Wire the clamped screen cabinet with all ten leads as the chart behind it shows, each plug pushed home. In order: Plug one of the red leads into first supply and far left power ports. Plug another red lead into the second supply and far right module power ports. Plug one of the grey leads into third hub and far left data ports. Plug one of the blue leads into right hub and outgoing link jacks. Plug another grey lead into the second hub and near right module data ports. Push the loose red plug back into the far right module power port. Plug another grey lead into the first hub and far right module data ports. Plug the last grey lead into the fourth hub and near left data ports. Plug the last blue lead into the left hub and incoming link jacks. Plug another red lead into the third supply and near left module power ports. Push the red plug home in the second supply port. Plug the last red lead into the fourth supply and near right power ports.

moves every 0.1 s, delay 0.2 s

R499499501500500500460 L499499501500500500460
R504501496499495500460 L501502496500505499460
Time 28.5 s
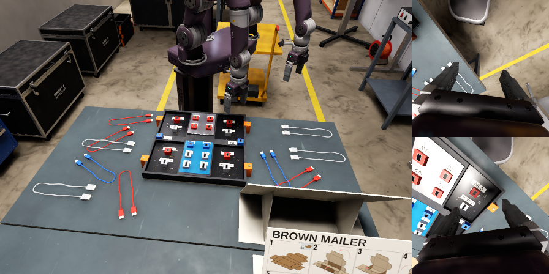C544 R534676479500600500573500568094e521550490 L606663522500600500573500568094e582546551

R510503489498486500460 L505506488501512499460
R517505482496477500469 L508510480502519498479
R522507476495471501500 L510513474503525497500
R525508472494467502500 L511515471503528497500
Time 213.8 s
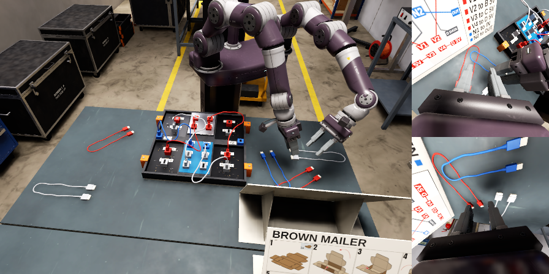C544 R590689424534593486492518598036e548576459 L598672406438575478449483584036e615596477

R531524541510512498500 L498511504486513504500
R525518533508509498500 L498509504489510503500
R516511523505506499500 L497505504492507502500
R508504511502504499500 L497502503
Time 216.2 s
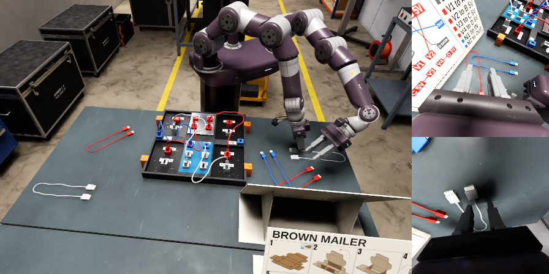C544 R605703445534594496513500599033e559586466 L598678407427564476472504596036e618607477

R494501498500498500500
R494500498500498500500
R494500498500498500500
R494501498500498500500
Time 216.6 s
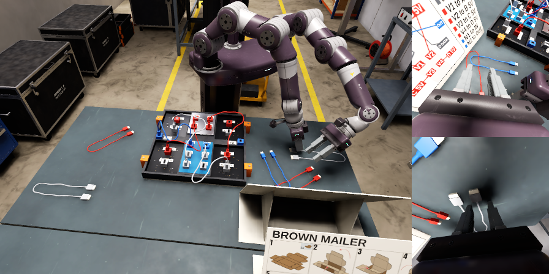C544 R603703443534594497510500600033e558587464 L598678407427564476472504596036e618607477

R494501498500498500500
R496502499
R498503500
R499504501
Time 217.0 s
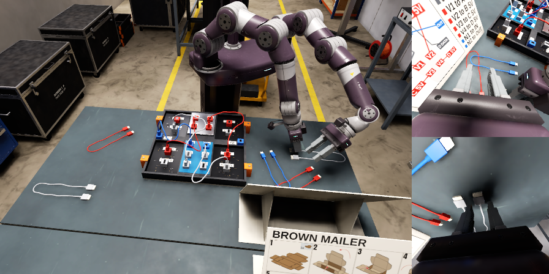C544 R601704442534594498507500600033e556587463 L598678407427564476472504596036e618607477

R499505501
R499505501
R499504501
R499503501
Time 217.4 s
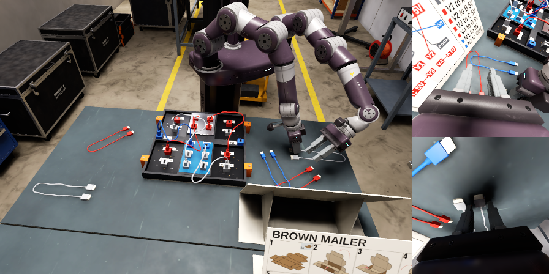C544 R601706442534594498507500600033e557590463 L598678407427564476472504596036e618607477

R499503501
R499503500
R499503500
R499503501
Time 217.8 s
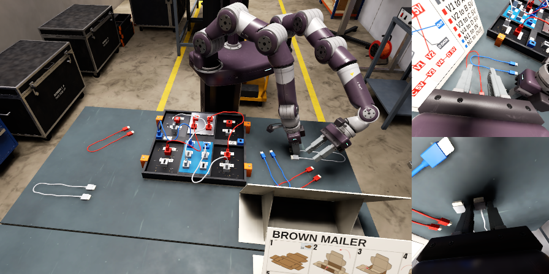C544 R601708442534594498507500600033e557591463 L598678407427564476472504596036e618607477

R499499501
hold
hold
hold
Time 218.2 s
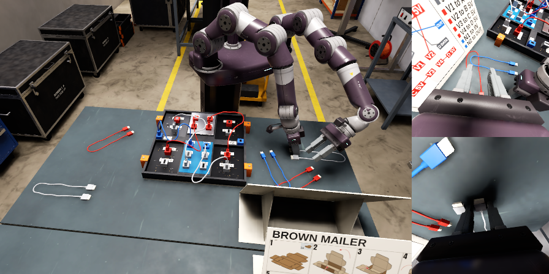C544 R600708442534594498507500600033e557591463 L598678408427564476472504596036e618607477

hold
hold
R499499501500500500467
hold
hold
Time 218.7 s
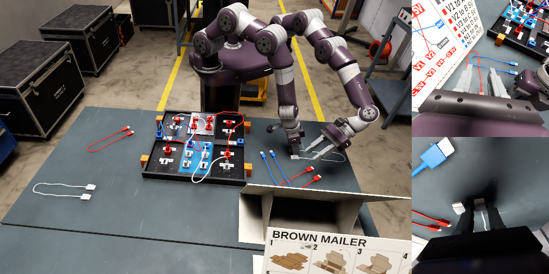C544 R600708442534594498507500600033e557591463 L598678407427564476472504596036e618607477

hold
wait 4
R499493501
R500487504 L499501502500500500514
R503489515 L500508510500501501500
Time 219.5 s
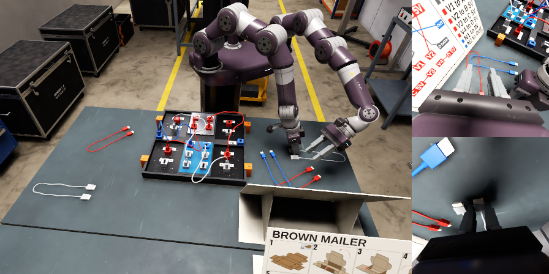C544 R600708442534594498507500600023e556590463 L598678407427564476472504596036e618607477

R507494529501501500500 L500518519501501502500
R511497545501502501500 L501528529501502503500
R513496555501502501500 L501534536501502504500
R512495559500502501500 L501535539500501504500
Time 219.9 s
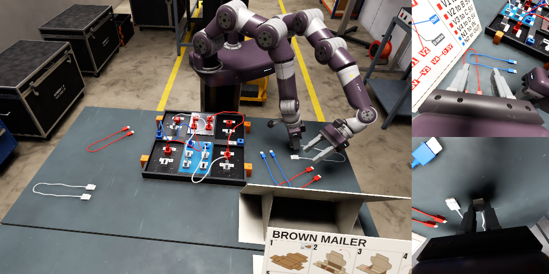C544 R603704450533594498508499600023e558587471 L598684412425563477473502596050e619609479

R510494557500502500500 L501533538500500503500
R507495544 L499525530501500502500
R503496529501500499500 L498516520501500501500
R501498515 L499508509
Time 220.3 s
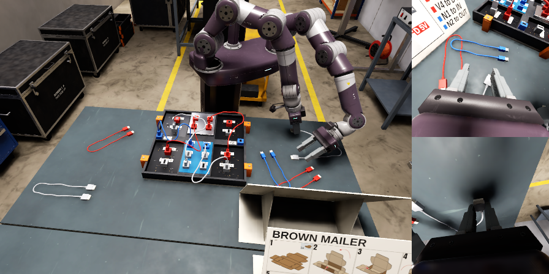C544 R608702474532594496511500599023e560585487 L599698429421558478474501596050e623615484

L499502503
hold
hold
hold
